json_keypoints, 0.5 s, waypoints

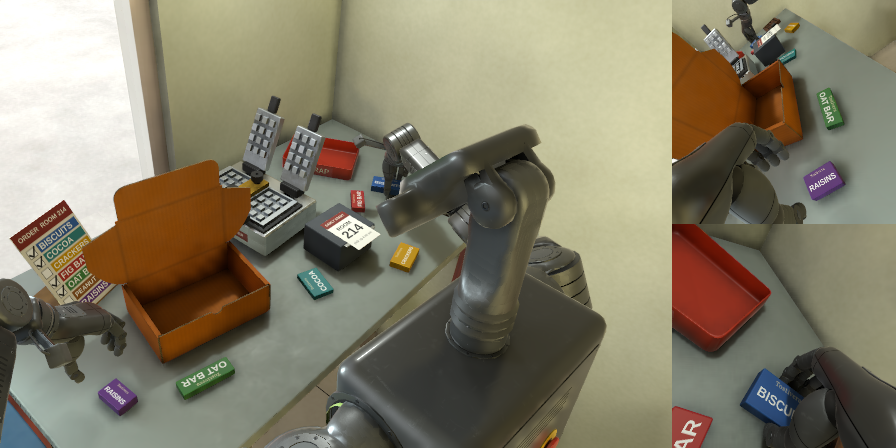R 626 -587 14, 0 0 -100, 62 -78 0, 44, tips 16 17 124, 21 76 125, 4 76 125, -13 75 122, -28 90 109. L 492 263 101, 0 0 -100, -21 98 0, 53, tips 15 -13 124, 21 -81 125, 4 -82 125, -12 -81 122, -28 -83 109. Base. Camera -142 413 870, 53 -57 -63, -68 -73 8
{"right": {"points": [625.4, -587.3, 134.4, 605.8, -562.3, 14.4, 645.4, -612.5, 14.5], "thumb": [15.5, 17.1, 124.1], "index": [21.1, 76.1, 125.3], "middle": [4.1, 76.1, 124.9], "ring": [-12.6, 75.0, 121.7], "little": [-27.7, 90.2, 108.9]}, "left": {"points": [491.7, 262.9, 220.8, 484.3, 298.8, 100.9, 499.5, 227.1, 100.8], "thumb": [15.2, -13.1, 124.4], "index": [21.0, -81.3, 125.4], "middle": [4.1, -81.5, 124.8], "ring": [-12.4, -81.5, 121.6], "little": [-27.9, -83.3, 109.2]}, "base": [0.0, 0.0, 0.000]}

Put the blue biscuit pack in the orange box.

{"right": {"points": [623.1, -577.5, 211.7, 607.3, -559.0, 91.7, 638.7, -595.8, 91.7], "thumb": [14.9, 29.4, 123.0], "index": [21.1, 67.6, 124.3], "middle": [4.1, 73.1, 124.4], "ring": [-12.5, 71.1, 120.9], "little": [-27.6, 90.4, 109.0]}, "left": {"points": [492.0, 262.7, 220.7, 484.5, 298.9, 100.8, 499.8, 226.7, 100.7], "thumb": [15.3, -12.8, 124.4], "index": [20.9, -81.7, 125.6], "middle": [4.1, -81.6, 124.8], "ring": [-12.4, -81.3, 121.6], "little": [-27.9, -83.8, 109.9]}}
